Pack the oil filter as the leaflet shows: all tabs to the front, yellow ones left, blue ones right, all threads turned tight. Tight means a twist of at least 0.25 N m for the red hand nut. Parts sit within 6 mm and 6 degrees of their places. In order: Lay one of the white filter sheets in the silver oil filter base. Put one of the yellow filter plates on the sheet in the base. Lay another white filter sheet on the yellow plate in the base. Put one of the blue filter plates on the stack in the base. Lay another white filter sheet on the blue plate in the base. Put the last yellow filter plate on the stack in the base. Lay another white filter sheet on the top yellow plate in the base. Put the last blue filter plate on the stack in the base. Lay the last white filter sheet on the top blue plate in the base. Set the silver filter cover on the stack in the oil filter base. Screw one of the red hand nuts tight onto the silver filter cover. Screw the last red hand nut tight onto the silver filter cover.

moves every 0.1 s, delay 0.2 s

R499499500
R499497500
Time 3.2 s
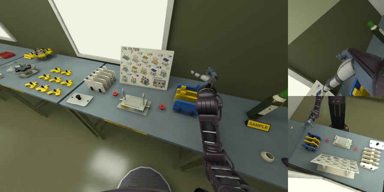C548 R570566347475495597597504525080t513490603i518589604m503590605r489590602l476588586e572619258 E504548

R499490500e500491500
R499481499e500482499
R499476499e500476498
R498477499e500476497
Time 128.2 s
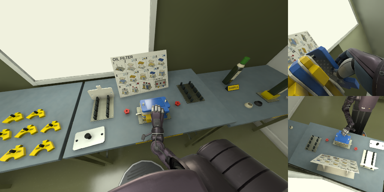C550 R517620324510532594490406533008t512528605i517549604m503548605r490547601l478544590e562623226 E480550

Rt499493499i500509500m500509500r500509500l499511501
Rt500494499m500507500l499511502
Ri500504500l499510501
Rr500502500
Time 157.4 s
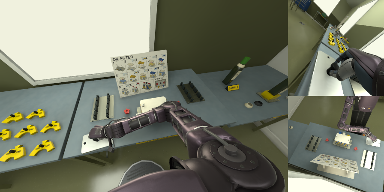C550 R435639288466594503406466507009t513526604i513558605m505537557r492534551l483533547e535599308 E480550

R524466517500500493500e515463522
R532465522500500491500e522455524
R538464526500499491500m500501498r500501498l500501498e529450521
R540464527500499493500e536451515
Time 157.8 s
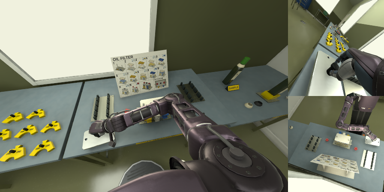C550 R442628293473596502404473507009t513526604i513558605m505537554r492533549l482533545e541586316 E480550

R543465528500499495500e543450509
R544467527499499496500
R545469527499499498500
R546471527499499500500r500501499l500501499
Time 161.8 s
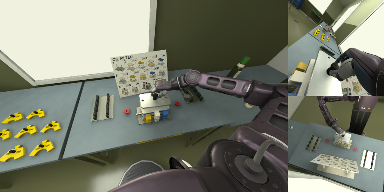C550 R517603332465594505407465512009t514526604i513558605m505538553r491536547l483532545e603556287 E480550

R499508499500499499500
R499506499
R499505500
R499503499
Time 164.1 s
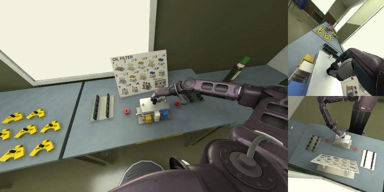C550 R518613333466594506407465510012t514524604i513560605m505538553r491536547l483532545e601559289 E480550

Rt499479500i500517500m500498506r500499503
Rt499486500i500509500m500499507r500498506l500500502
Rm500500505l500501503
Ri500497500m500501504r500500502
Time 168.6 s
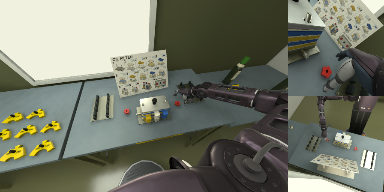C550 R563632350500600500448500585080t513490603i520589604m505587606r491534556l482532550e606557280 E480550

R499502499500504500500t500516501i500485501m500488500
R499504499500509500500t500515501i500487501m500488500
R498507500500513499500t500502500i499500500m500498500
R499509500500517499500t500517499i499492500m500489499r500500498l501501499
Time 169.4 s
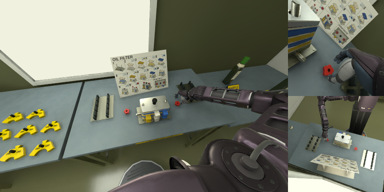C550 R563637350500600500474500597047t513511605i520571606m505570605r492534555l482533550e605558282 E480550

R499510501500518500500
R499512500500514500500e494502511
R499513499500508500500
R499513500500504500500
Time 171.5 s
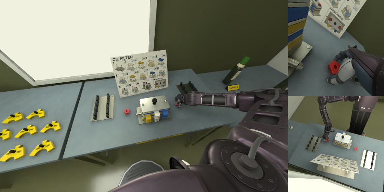C550 R563646350500600500501500600046t513510605i520569606m505569605r492534556l483532550e601561288 E480550

Rt500504500i500494500m500495500
Rt500504500i500494500m500495500
Rt500499500i500493500m500499500
Rt501515497i499493498m500494498r500500499l500500499
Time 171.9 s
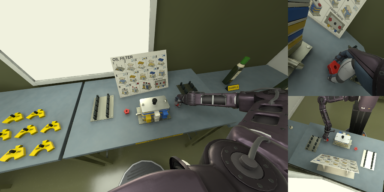C550 R563646350500600500501500600037t513514605i520563606m505563605r492534556l483532550e601561288 E480550

Rt503531490i498486496m500487495r500500497l500500498
Rt505544480i497480493m499480492
R499498500t505542481i497479493l501500498
R499494499t504539483i498477493m500480492r500500498l501500498
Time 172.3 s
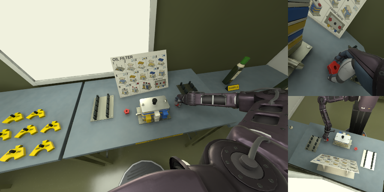C550 R563646350500600500501500600033t513516604i520562605m505561605r492534554l482532549e601561288 E480550

R498489501t502531489i499481495m501484495r500500498
R495483504500497499500t502530490m501485495r500500498l500500498
R490478511499493499500i497483496r500500498l500500498
R484475518498489499500r500500498
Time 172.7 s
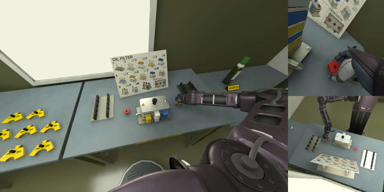C550 R563643351500600500501500600032t513517604i521562605m506562605r492534552l483533547e602560288 E480550

R479473524497485499500
R475473526497482498500i497483495r500501498l500501498
R474471525497480498500
R475469522497479499500
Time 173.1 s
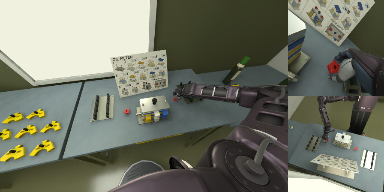C550 R557634358502600497485504599032t512516604i521562606m506561605r492534550l482533545e599558292 E480550

R478468516498479500500
R482467510499479500500t504531489r500501499l500501499
R486466503500480500500
R490464498500480501500
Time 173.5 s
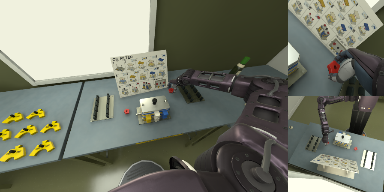C550 R548623366504600494459507591032t512516604i520561605m505561605r492535548l482534543e595555297 E480550

R495465491501480502500
R501464485502479502500
R506465480502480502500t503533488i498482495m499484494r499501499l500501500
R509467476502481503500t504537485i498480494m499482493
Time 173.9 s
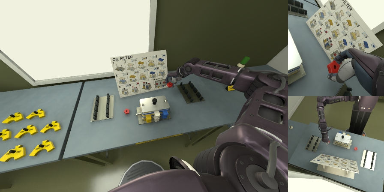C550 R545609365504600496436506577032t513516604i520562605m505561605r492535547l482534543e597553294 E480550

R510473477502484503500t504541482i497478493m499480492
R508481481501488502500t505542480i497477492
R506488488501493501500
hold
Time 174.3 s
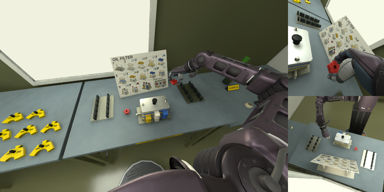C550 R549597357501600500420501560032t513517604i520562605m504561605r491536547l482535543e602552287 E480550

R500498498t503536486i498480494m501483494
Rt502531489i498482495m501486495
hold
hold
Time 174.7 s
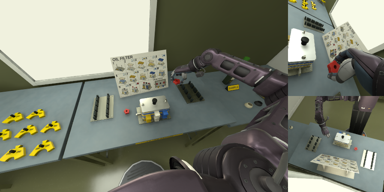C550 R550595355500600500417500556032t514517604i520562605m505561605r491536547l482535543e603552286 E480550

B496507500
B488520499
B479534498
B475542498
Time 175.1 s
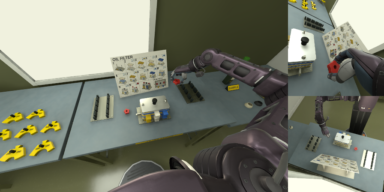C551 R549596354500600500417500556032t514516604i520562605m505561605r491536547l482535543e601552283 E480550

B475542498
B480534499
B487520499
Rt501531489i498483495
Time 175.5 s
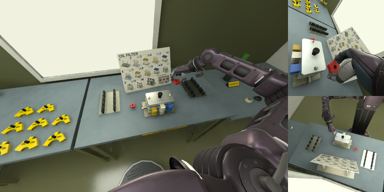C550 R550595355501600501417500556032t514516604i520562605m505561605r491536547l482535543e603552286 E480550

hold
hold
hold
hold
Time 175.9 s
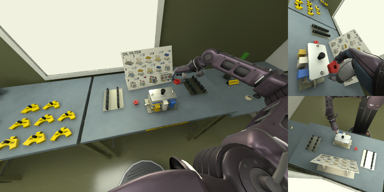C550 R550596355500600500417500556032t513516604i520562605m505561605r491536547l482535543e603552286 E480550

hold
hold
hold
hold
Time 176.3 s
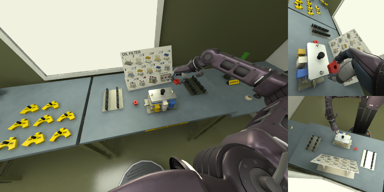C550 R550595355500600501417500556032t513516604i520562605m505561605r491536547l482535543e603552286 E480550

hold
hold
R496503503499499499500
R493507507497499498500
R492514507
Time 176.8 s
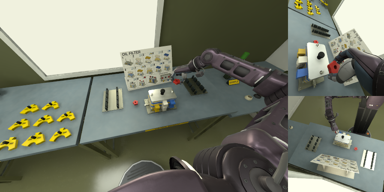C550 R550595355500600500417500556032t513516604i520562605m505561605r491536547l482535543e603552287 E480550

R494517503
R499517497501500501500
R503512492503500502500
R503506492
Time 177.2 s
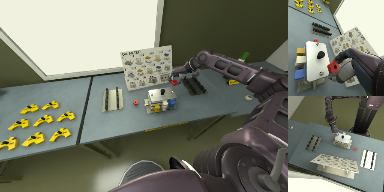C550 R548601357502600497417503555032t513516604i520562605m505561605r491536547l482535543e601553289 E480550

hold
hold
hold
hold
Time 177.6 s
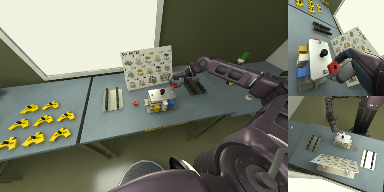C550 R549603355500600500417500556032t513516604i520562605m505561605r491536547l482535543e602553287 E480550

hold
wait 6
R498501499
R498503500
R498505500
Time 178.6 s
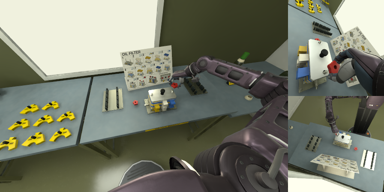C550 R549604355500600500417500556032t513516604i520562605m505561605r491536547l482535543e602553287 E480550

R499506500
R499506500
R499506501
R499505501
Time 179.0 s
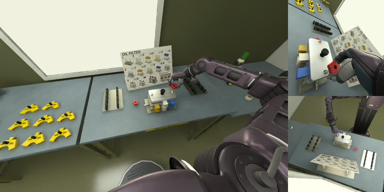C550 R548606355500600500417500556032t513516604i520562605m505561605r491536547l482535543e602553288 E480550

R499505500
R499506499
R499506499
R499506499
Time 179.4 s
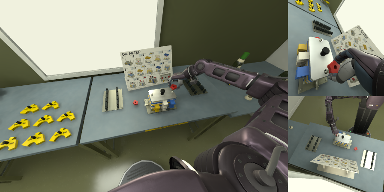C550 R548608356500600500417500556032t513516604i520562605m505561605r491536547l482535543e602554288 E480550

R499505499
R499506499
R500506499
R499506499
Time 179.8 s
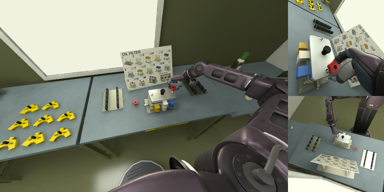C550 R548611356500600500417500556032t513516604i520562605m505561605r491536547l482535543e601554289 E480550

R499505499
R499506499t504531489
R499506499
R499505499500508500500
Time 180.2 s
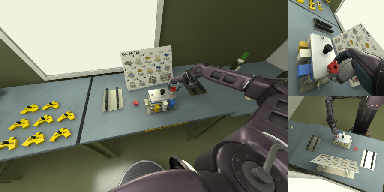C550 R548613356500600500417500556032t512516604i520561605m505561605r491536547l482535543e601555289 E480550

R499502499500523500500
R498501499500537499500t504536486i498482495m499484494
R498501499500543500500t505539484i498480494m499481493
R498501499500545500500t506542480i497478493m499480491
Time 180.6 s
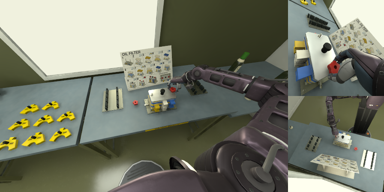C550 R549614356501600500433501574032t512516604i520561605m505561605r491536547l482535543e602555287 E480550

R498502499500550500500
R498501500500557500500
R499500500501546500500i498477493m501480492e488500519
R499500500501525500500
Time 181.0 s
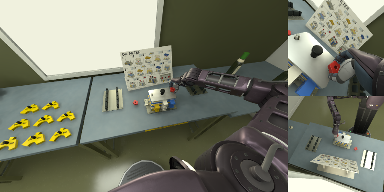C550 R548614356500600499491501600031t512517604i519562605m503560605r491536547l482535543e601556290 E480550

hold
hold
Rt505539484i499479494m501482493
R498499500t502519496i499490498m501491498
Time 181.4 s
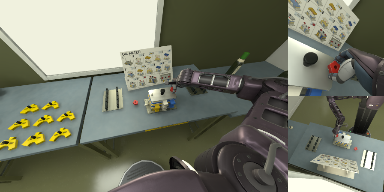C550 R549614356500600500513500599031t512517604i520561605m503561605r491536547l482535543e599555293 E480550

R498498500t500499500i499500500m500501500
R500498497t500498500i499503500m499502500
R510498488500497500500t500496499i500505500m499504500
R519499477500495500500t500489499i500511500m500511500r500500501l500499501
R518499470500493500500t500491500i500509500m501511500r500498505l501498504
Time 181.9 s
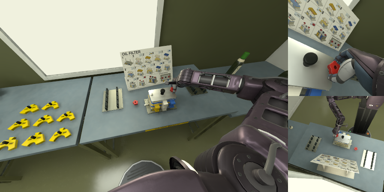C550 R550613354500600500512500599038t512514604i520567606m503564605r491536547l482535543e600555290 E480550

R508500469500492500500t500496500i499503499m502507499r500499504l500499503
R491500473500492500500i500496500m502499500r500498506l501499505
R476500480500492500500i501490501
R465499492500491500500i503489501r500499504l501499503
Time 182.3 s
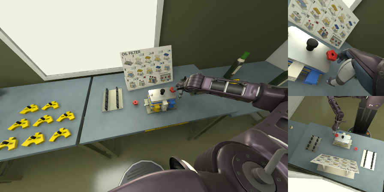C550 R554614345500600500504500600058t512507604i515583604m505573605r491535551l482534546e605555281 E480550

R460499505500489500500t500501501i508490501l500499502
R469501520499489500500i506499500m501502500l500500501
R487505529498490500500i503499500m502509501l500500501
R511505527499491500500m502511502
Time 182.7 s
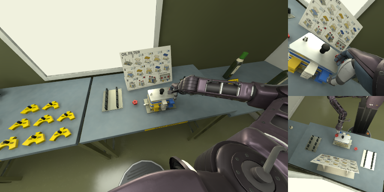C550 R543612346500600501493499600046t512508605i519570605m504562604r491534555l482533550e602555289 E480550

R528503521499491500500m501510501
R536500509500492500500
R535500498500492500500
R527500486500493500500i498497501m499498500
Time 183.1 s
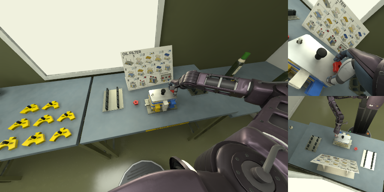C550 R550614353500600500481500598054t512508605i522573605m507576605r491534555l482533550e604555285 E480550

R516500477500493500500i497491501m499496500
R499500472500492500500i498487501m499496500
R483500472500491499500i500484501
R468500481500491500500i502486500m500498500
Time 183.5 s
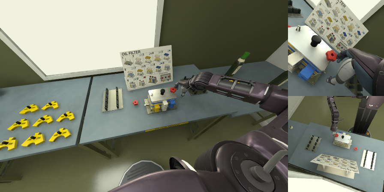C550 R557614347500600500473500596054t512508605i516577605m505572605r491534555l482533550e607554275 E480550

R463500496499491500500i503495500
R469502512499490500500i502502500m502505501
R482505524498490499500i502505500m502510501
R502505529499491499500i501506500m501512502
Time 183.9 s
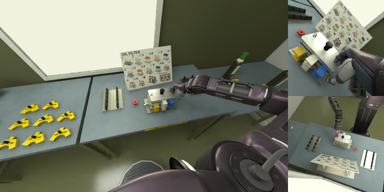C550 R547613345500600501462499592042t512508605i519564605m505562604r491534555l482533550e606555282 E480550

R518504528499492500500m501512501
R531502520500493500500i500502500
R534501510500493500500m498501500
R530499496500493499500m498497500
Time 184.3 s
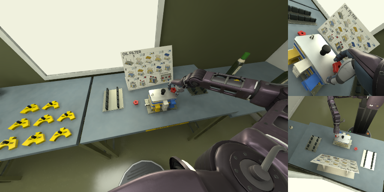C550 R551614353500600500451500587053t512508605i521573605m507576605r491534555l482533550e605555283 E480550

R522500484500493499500i498492501m499495500
R507500473500492500500i499489501
R492500468500492500500i501486501
R476500472500491500500i504486501
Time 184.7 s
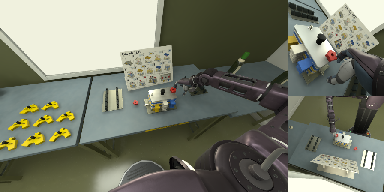C550 R559614350500600500444500583054t512508605i515578605m505571605r491534555l482533550e607554276 E480550

R465500484499490499500i505494500
R465501502499490500500i502500500
R474504517499490499500i501505500m502512502
R492505528499491500500m501513502
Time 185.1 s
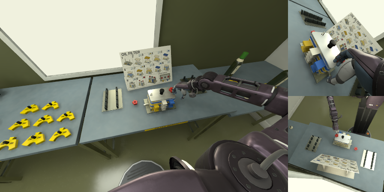C550 R550613345500600501436499576042t512508605i520564605m505561604r491534555l482533550e607554279 E480550

R509504532499491500500m500512502
R523501531500492500500m499508501e493499514
R530501525500493499500m498501500e495498510
R531500508500493499500m499497500
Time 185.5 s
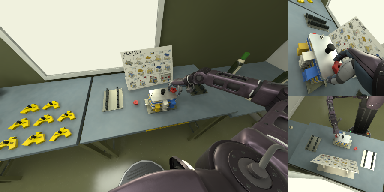C550 R551615354499600500427500568053t512508605i521573606m507576606r491534555l482533550e604555285 E480550

R529500490500493499500i498494500m499495500
R517499473500492500500i499494500
R503499463500492500500i500492500m500497500
R483499464500491500500
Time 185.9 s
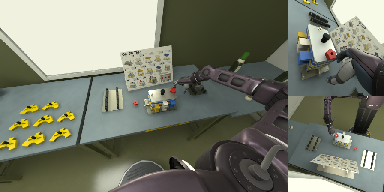C550 R562615353500600500421500561051t512508605i518572605m505572606r491534555l482533550e605555281 E480550

R470500474500491499500
R463501493499491499500i501502500m502504500
R465502511499491500500i501503500m502509500
R480503528499492500500m501508500
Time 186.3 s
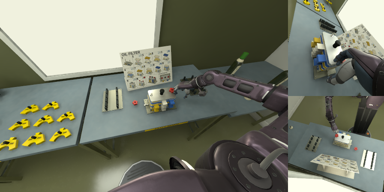C550 R553615344500600501415500552045t512508605i519567605m505565605r491534555l482533550e606554280 E480550

R496502537499492500500m500504500
R513499536500492500500
R523499530501492500500m499499500e487501520
R529499514501492500500m499498500e495498508
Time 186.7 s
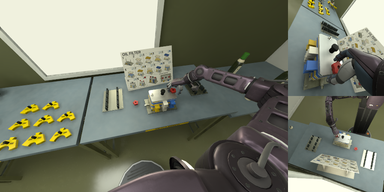C550 R551615356500600499409500543051t512508605i520571605m506573605r491534555l482533550e600556290 E480550

R530499498501493499500i499496500
R524499479500493499500i499495500m500498500
R513500466500492499500
R495500460500491500500i501492500
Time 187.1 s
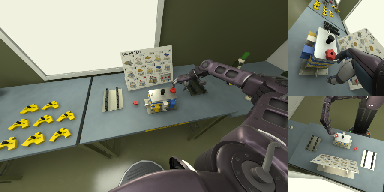C550 R562615358500600500406500534052t512508605i517575605m505571605r491534555l482533550e601555289 E480550

R479500463500491500500i504497500
R466500480499491500500i502500500
R463501500499491499500i501502500m502511501
R470501522499491499500i500503500m500511501
